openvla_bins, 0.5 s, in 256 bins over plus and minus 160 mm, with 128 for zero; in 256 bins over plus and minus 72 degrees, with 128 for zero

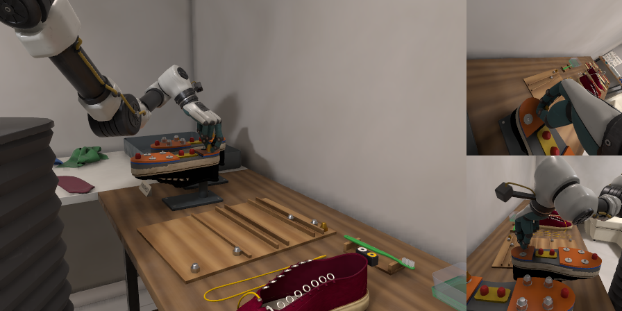R -72 -26 1162, 1 97 24, 89 10 -45, 0, tips 20 40 122, 22 47 121, 5 64 125, -10 42 56, -22 42 51. Base. Camera 418, -1 -97 -24

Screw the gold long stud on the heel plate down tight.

128 128 128 128 128 128 25 119 109 134 128 126 126 128 143 132 128 128 128 128 128 128 128 128 128
